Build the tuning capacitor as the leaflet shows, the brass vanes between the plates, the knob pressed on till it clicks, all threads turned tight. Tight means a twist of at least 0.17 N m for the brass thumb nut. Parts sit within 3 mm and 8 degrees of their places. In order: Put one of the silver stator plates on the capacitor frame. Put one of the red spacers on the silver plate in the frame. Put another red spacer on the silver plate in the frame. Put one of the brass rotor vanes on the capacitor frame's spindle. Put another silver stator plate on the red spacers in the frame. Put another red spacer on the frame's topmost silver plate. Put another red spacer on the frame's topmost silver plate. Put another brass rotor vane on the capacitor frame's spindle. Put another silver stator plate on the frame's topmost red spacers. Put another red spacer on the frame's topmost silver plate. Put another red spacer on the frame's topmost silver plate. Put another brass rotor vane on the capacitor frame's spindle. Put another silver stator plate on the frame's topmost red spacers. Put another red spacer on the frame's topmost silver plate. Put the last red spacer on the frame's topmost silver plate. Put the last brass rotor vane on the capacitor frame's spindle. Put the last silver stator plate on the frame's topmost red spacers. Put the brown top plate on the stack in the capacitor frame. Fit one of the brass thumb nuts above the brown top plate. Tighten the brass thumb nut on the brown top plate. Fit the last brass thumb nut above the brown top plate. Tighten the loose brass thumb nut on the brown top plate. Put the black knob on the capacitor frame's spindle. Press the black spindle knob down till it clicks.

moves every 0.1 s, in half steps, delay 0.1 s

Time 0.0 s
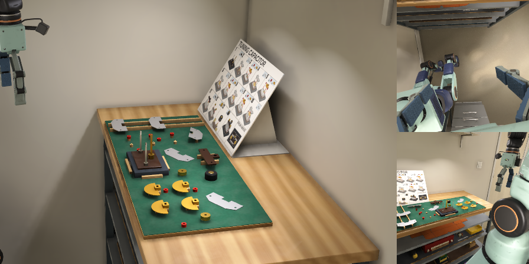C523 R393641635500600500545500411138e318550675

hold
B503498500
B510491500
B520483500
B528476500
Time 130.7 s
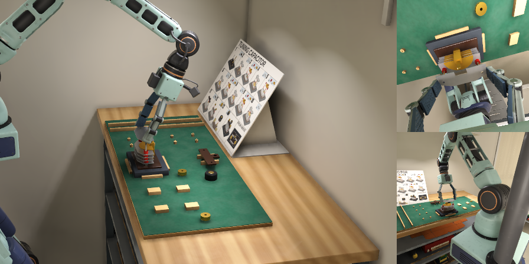C523 R471683687458590489524499403106e423578697

R500512500
R500510500
R500510500
R500510500
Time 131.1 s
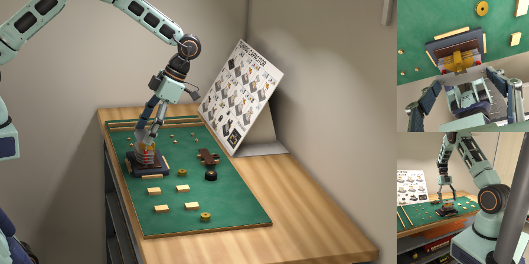C523 R471685687457589488524499403106e425580697

R500510500
R500510500
R500512500
R500512500
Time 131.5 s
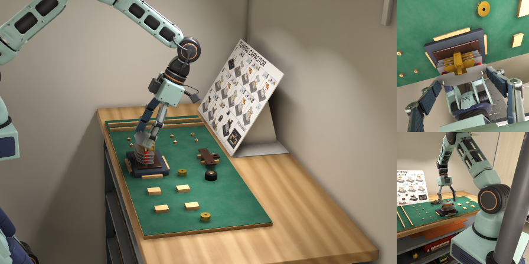C523 R471687687457589488524499403106e426581697

R500510500
R500508500
R500510500
R500510500
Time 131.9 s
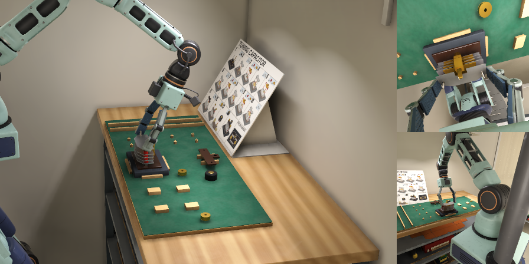C523 R471690687457589488524499403106e426582698

R500506500
hold
hold
R500500500500500500508
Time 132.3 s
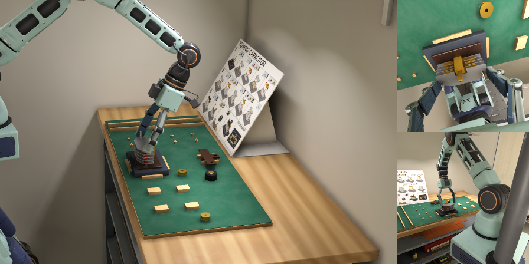C523 R471691687457589488524499403106e427582698

hold
hold
hold
hold
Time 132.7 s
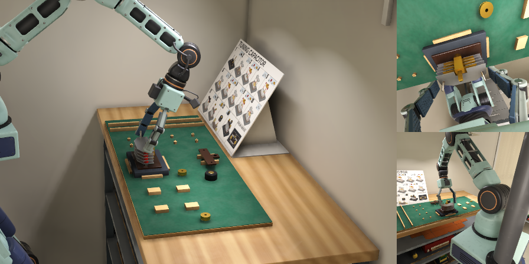C523 R471691687457589488524499403114e427582698

hold
R500464500e488486505
R506434502501500498508
R539438511503500490500
R576466519505500483500
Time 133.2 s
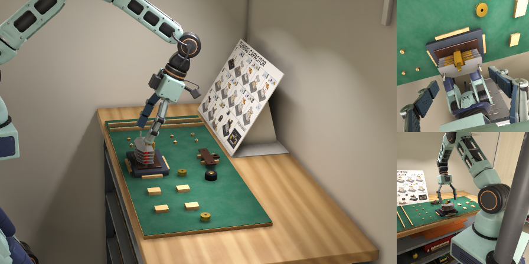C523 R474681687460591489524499403122e424578697

R597488525506500477500
R599500525507500475500
R597512523507500475500
R596528522507500475500
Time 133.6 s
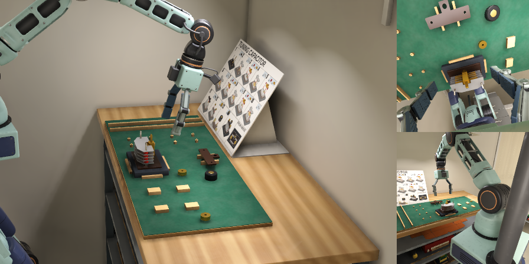C523 R495680693476597494524500403122e429584697

R589548522505500474500
R580564520505500472500
R572574518507500473500
R563572513507500475500
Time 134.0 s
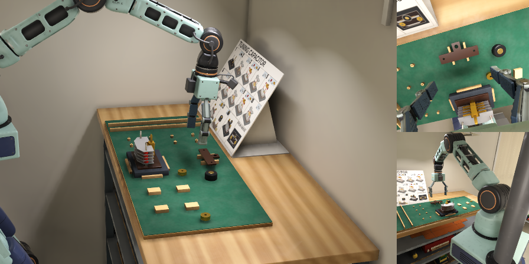C523 R512692697493600498524500403122e435592697

R541548509
R515518504502500492500
hold
hold
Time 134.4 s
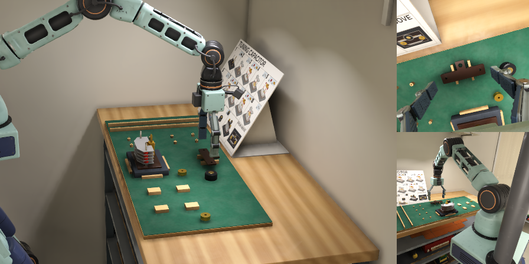C523 R518698698500600500524500403122e436594697

R500524500
R500542500
R498546499
R500534500
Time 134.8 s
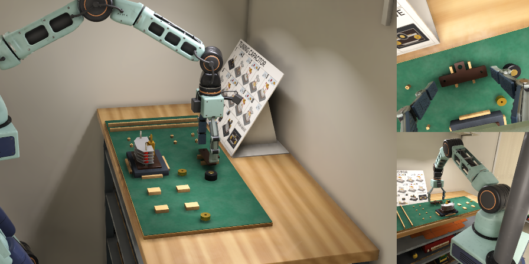C523 R518704698501600500524500403122e438597697

R500520500
hold
R500500500
R500500500500500500487
hold
